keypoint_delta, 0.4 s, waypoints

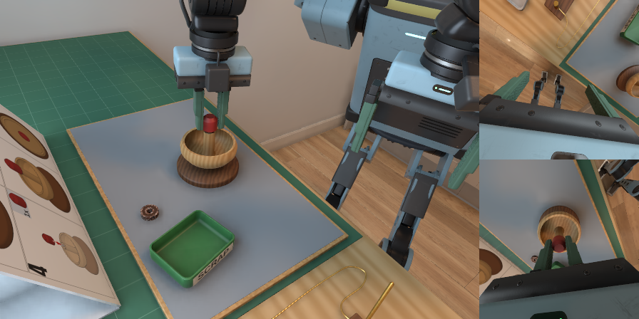R -23 313 487, -1 100 0, 97 1 26, 25. L 233 250 335, 0 100 0, -86 0 51, 110. Base. Camera 426, 6 63 78, 100 -9 0

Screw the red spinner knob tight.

R499503500529500523475500477 L500500500
